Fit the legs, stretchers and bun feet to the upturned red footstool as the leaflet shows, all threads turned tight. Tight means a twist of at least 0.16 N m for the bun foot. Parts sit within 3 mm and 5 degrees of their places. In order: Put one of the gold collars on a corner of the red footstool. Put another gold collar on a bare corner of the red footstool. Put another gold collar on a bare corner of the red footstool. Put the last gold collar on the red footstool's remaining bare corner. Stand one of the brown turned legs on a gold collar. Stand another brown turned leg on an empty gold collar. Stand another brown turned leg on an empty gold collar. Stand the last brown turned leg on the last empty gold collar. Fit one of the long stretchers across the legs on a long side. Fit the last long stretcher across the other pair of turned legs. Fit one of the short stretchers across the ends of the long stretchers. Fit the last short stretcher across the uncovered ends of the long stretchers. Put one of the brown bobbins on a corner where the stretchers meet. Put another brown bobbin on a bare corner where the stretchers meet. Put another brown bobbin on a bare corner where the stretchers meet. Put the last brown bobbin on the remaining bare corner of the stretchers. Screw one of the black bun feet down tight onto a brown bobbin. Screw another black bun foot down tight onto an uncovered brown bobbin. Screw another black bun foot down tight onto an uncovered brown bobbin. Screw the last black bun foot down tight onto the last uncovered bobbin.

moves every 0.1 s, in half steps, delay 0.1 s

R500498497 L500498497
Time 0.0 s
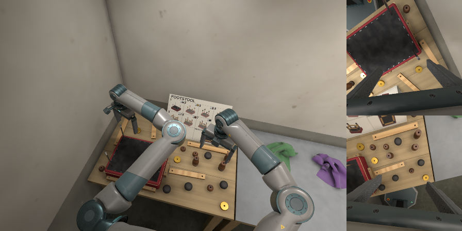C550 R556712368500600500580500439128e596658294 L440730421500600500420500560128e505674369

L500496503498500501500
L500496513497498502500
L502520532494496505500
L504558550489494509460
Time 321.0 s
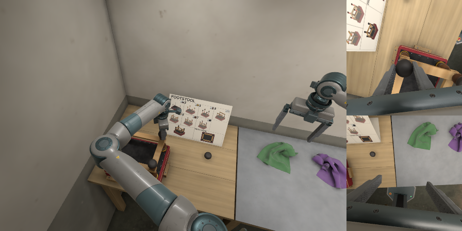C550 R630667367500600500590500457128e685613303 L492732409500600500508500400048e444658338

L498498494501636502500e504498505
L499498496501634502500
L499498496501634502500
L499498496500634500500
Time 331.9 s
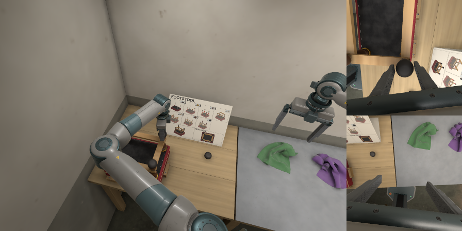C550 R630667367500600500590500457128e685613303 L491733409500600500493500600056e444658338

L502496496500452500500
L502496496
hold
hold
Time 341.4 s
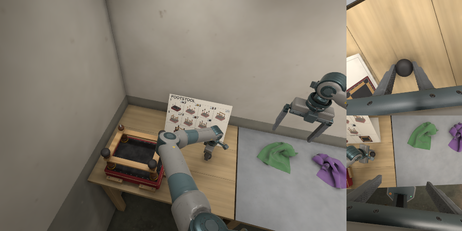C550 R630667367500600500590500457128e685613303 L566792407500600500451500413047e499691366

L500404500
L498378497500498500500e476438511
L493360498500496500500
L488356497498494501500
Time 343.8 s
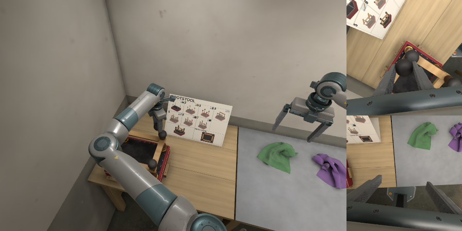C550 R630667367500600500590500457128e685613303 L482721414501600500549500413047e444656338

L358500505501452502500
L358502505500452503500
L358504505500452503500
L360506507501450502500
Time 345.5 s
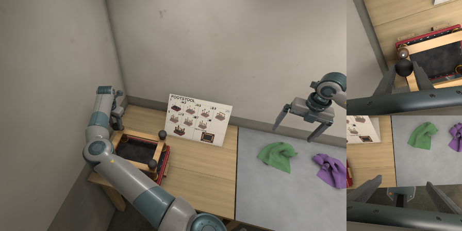C550 R630667367500600500590500457128e685613303 L425728418500600500593500463047e441656334

L518496532500500500500
L510500515
L504502505
L500506497
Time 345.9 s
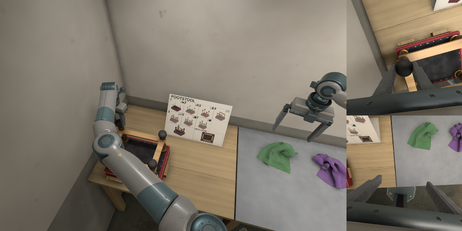C550 R630667368500600500590500457128e685613303 L428728425500600499593500463047e446657341

L502508496
L502514496
L503518498
hold
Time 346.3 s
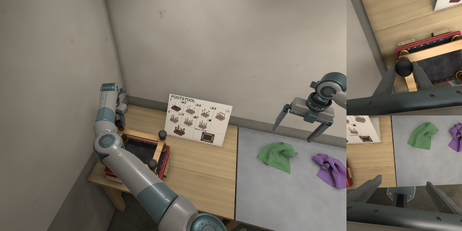C550 R630667367500600500590500457128e685613303 L428730425500600500593500463047e447657341

hold
hold
hold
hold
L502500496501544502500
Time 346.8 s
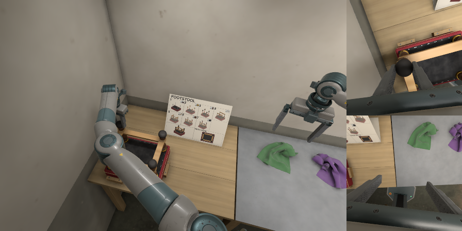C550 R630667367500600500590500457128e685613303 L428732425500600500593500463047e447658341

L502500496502588499500
L502500496500620500500
L502500496500630500500
L502500496500632500500
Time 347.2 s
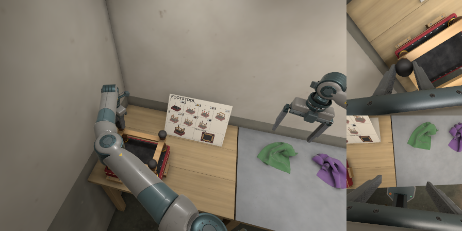C550 R630667367500600500590500457128e685613303 L428732425500600500572500430047e447658341

L502500496500632500500
L502500496500634500500
L502500496500634500500
L502500496500634500500
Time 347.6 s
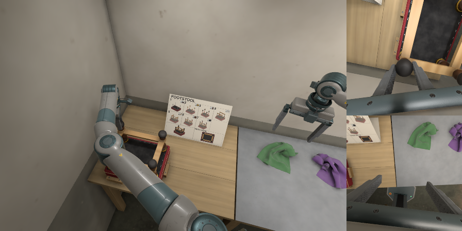C550 R630667367500600500590500457128e685613303 L428732425500600500502500400047e447659341

L502500496500634500500
L502500496500634500500
L502500496500626500500
L502500496500592500500
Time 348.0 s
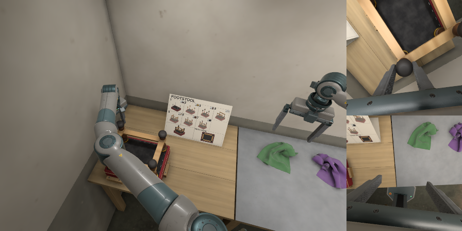C550 R630667367500600500590500457128e685613303 L428732425500600500431500428047e447659341

L502500496500550500510
L502498496500514500500
L502496496500486500500
L502494496500446500500e509494511
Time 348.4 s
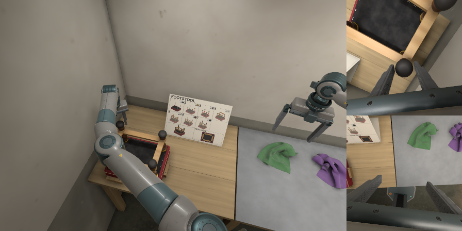C550 R630667367500600500590500457128e685613303 L428732425500600500408500460057e447659341

L502494496500408500500
L502496496500384500500
L502496496500374500500
L501498494500372500500
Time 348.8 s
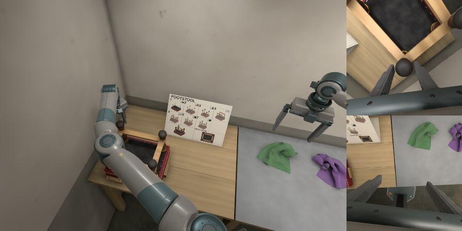C550 R630667367500600500590500457128e685613303 L428732425500600500434500425057e447658341

L501498494500370500500
L502496496500370500500
L502496496501370502500
L503496498501370502500
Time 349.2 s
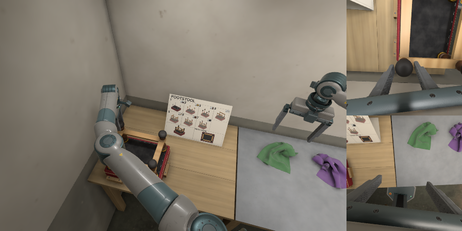C550 R630667367500600500590500457128e685613303 L428732425500600499504499400057e447658341

L502496496501370502500
L502496496502372499500
L502498496502372499500
L502498496502370499500
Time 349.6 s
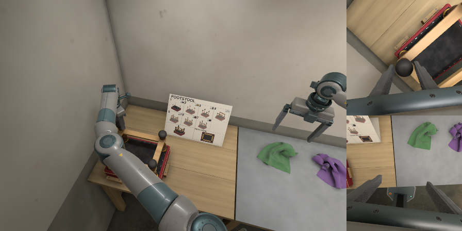C550 R630667367500600500590500457128e685613303 L428732425500600500573500432057e447659341

L502496496500370500500
L502496496500370500500
L502496496500372500500e507496509
L502496496500372500500
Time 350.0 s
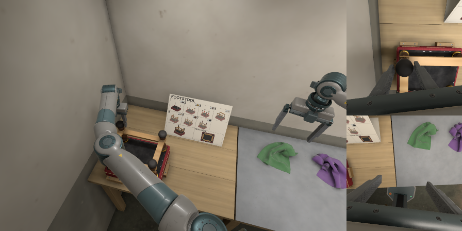C550 R630667367500600500590500457128e685613303 L428732425500600500600500502057e447659341

L502496496500370500500
L502496496500370500500
L502498496500370500500
L502498496500370500500
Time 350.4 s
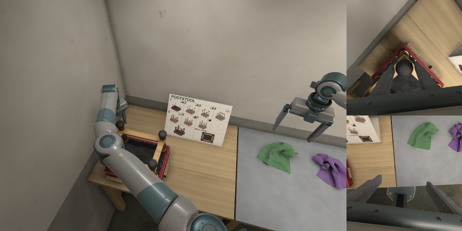C550 R630667367500600500590500457128e685613303 L428732425501600500571500571057e447658341

L502496496500370500500
L502496496500372500500
L502496496500378500500
L502496496500412500500
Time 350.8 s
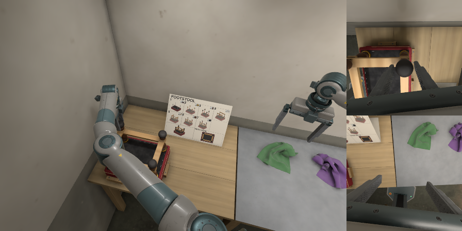C550 R630667367500600500590500457128e685613303 L428732425500600500501500600057e446658341

L502496496500452500460
L502498496500488500460
L502498496500516500460
L502498496500554500490
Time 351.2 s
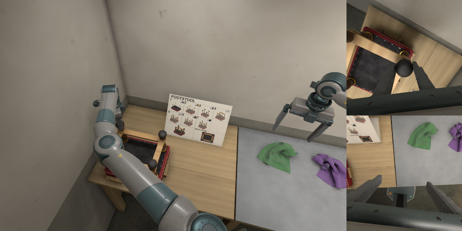C550 R630667367500600500590500457128e685613303 L428732425500600500463500593048e446659340

L502498496500592500490
L502498496500616500490
L502498496500626500500
L502498496500628500500e510498510
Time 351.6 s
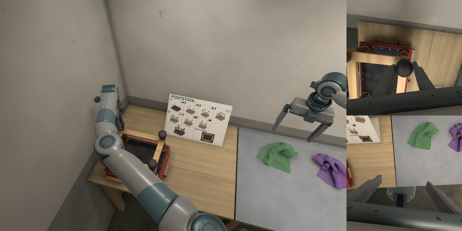C550 R630667367500600500590500457128e685613303 L428732425500600500507500600048e447659341

L502498496501630502500
L502498496501630502500
L502498496500630500500
L501498494500630500500
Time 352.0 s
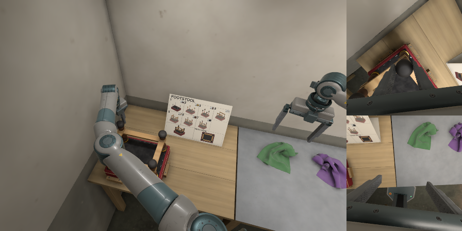C550 R630667367500600500590500457128e685613303 L428732425500600500574500567048e447658341

L501498494500630500500
L501498494500630500500
L501498494500630500500
L501498494500630500500
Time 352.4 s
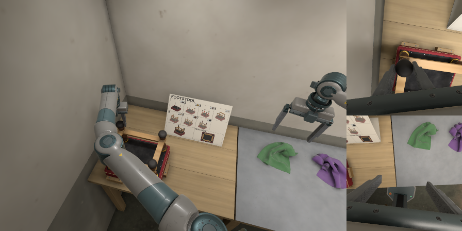C550 R630667367500600500590500457128e685613303 L428732425500600500600500496048e447659341

L501498494500630500500
L501498494501628502500
L501498494500628500500
L501498494500630500500
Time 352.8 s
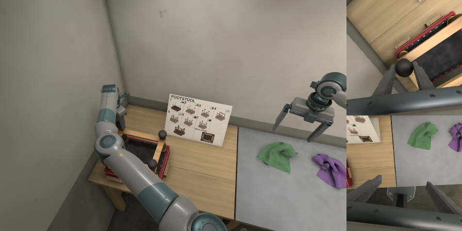C550 R630667367500600500590500457128e685613303 L429732425500600500569500427048e447659341

L499498496500630500500e510496510
L499498496500630500500
L499498496500628500500
L499498496500630500500
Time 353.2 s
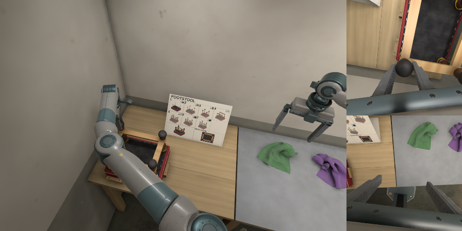C550 R630667367500600500590500457128e685613303 L429732425500600500499500400048e447658341

L499498496500630500500
L499498496500632500500
L500498497500626500500
L500498497500590500500
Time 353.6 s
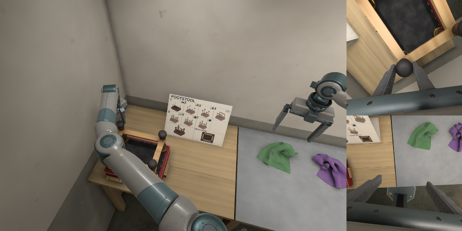C550 R630667367500600500590500457128e685613303 L429732425500600500429500429048e447658341

hold
hold
hold
hold
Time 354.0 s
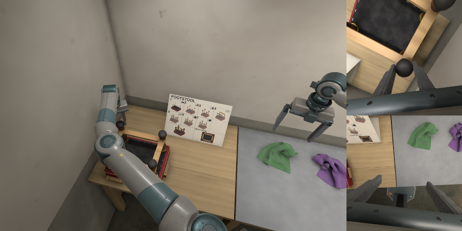C550 R630667367500600500590500457128e685613303 L428732425500600500408500462048e447659341

L500498497502500499500
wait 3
L500498497500492500510
L500498497500478500508
L500498497502442499500
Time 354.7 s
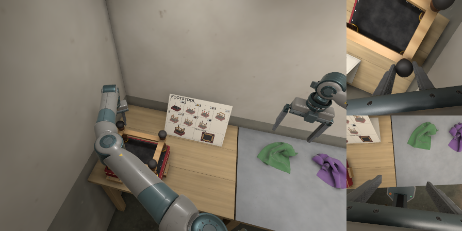C550 R630667367500600500590500457128e685613303 L428732425500600500408500462050e447659341

L503496498502408499500
L503496495500382500500
L503496495500374500500
L503496495500372500500
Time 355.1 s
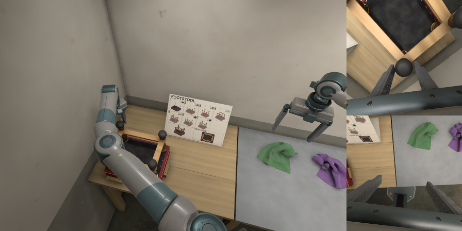C550 R630667367500600500590500457128e685613303 L428732425500600500434500425056e447659341

L503496498501370502500
L502496496500370500500
L502496496500370500500e508496507
L502496496500372500500
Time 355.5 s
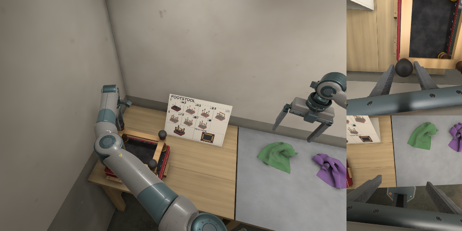C550 R630667367500600500590500457128e685613303 L428732425500600500505500400056e447659341

L500496497501372502500
L502496496501370502500
L502498496500370500500
L502498496502370499500
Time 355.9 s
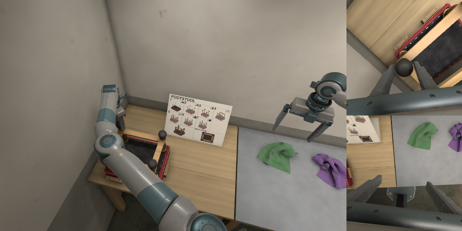C550 R630667367500600500590500457128e685613303 L428732425500600500573500431056e447658341

L503498498502370499500
L502496496500370500500
L502496496500372500500
L502496496500372500500
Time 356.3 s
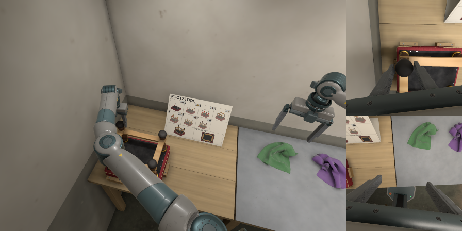C550 R630667367500600500590500457128e685613303 L428732425500600500600500502056e447659341

L502496496500370500500
L502496496500370500500
L502496496500370500500
L502498496500372500500e507498509
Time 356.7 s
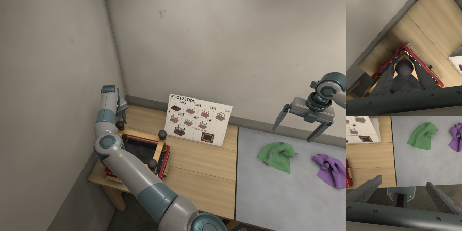C550 R630667367500600500590500457128e685613303 L428732425501600500570500571056e447659341

L502498496500370500500
L502496496500370500500
L502496496500378500500
L500496497500412500500
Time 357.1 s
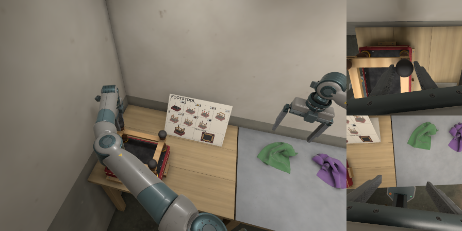C550 R630667367500600500590500457128e685613303 L428732425500600500501500600056e446658341

L502496496500452500460
L502496496500488500460
L502496496500516500460
L502496496500556500490
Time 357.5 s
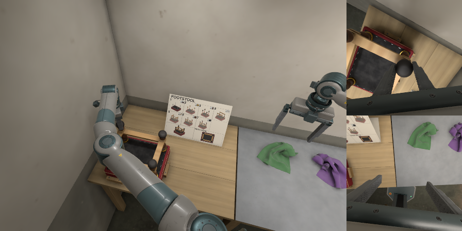C550 R630667367500600500590500457128e685613303 L428732425500600500463500593047e446658341

L502496496500592500490
L502496496501616502490
L502496496501626502500
L502496496501628502500
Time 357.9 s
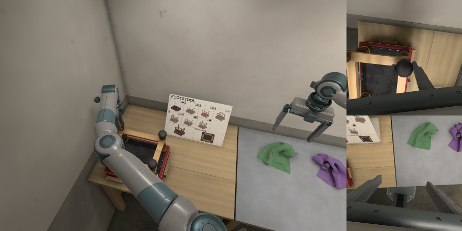C550 R630667367500600500590500457128e685613303 L428732425500600500507500600047e447659341

L502496496500630500500
L503496495500630500500
L503496495500630500500
L503496495500630500500e508496507
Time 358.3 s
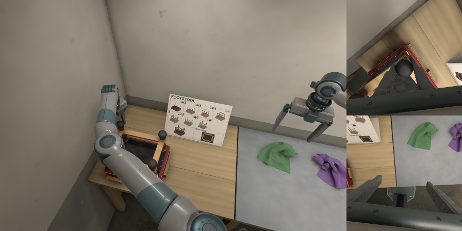C550 R630667367500600500590500457128e685613303 L428732425500600500574500567047e447659341

L501496494500630500500
L501496494500630500500
L501498494500628500500
L501498494500628500500
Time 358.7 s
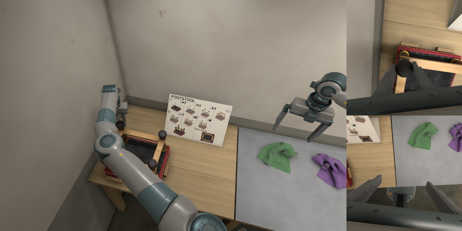C550 R630667367500600500590500457128e685613303 L428732425500600500600500496047e447658341

L501498494500630500500
L501498494500630500500
L501498494500630500500
L501498494500630500500
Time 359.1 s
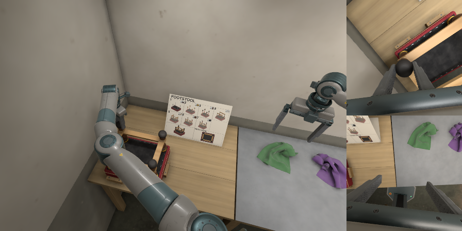C550 R630667367500600500590500457128e685613303 L429732425500600500569500428047e447659341

L501498494500630500500
L501498494500630500500
L501498494500628500500
L499498496500628500500
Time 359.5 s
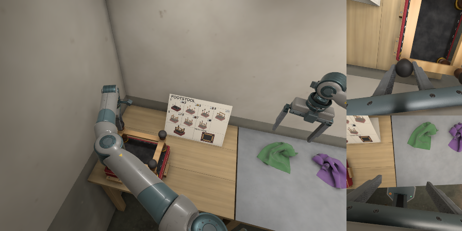C550 R630667367500600500590500457128e685613303 L429732425500600500499500400047e447659341

L500498497500630500500
L500498497500632500500
L500498497500626500500e510494513
L500498497500590500500
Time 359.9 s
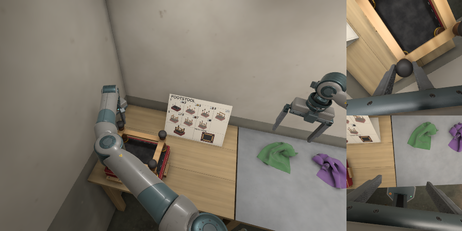C550 R630667367500600500590500457128e685613303 L429732425500600500429500429047e447659341

L500498497500548500500
hold
hold
hold
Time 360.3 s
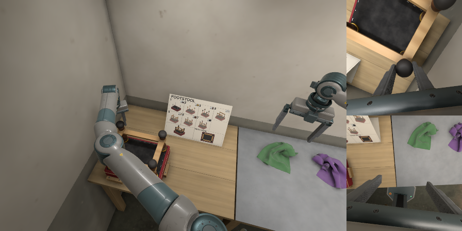C550 R630667367500600500590500457128e685613303 L428732425500600500407500462047e447658341

hold
L500498497500492500510
L500498497500478500500
L502496496500442500500
L505496496500408500500
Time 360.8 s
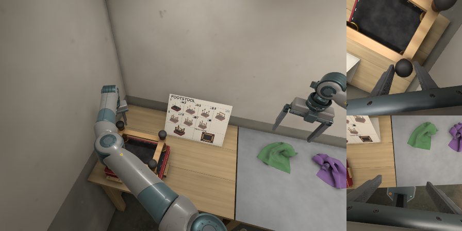C550 R630667367500600500590500457128e685613303 L428733425500600500409500458057e447658341

L503494495500384500500
L502496496500374500500
L502496496500372500500
L502498496500370500500
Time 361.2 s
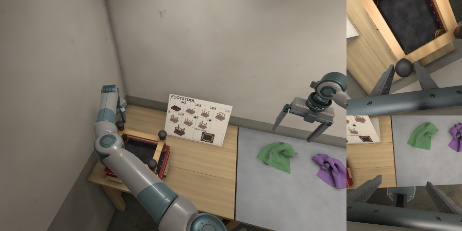C550 R630667367500600500590500457128e685613303 L428732425500600500449500414057e447658341

L502498496501370502500
L502496496501370502500
L502496496500370500500
L502496496500370500500
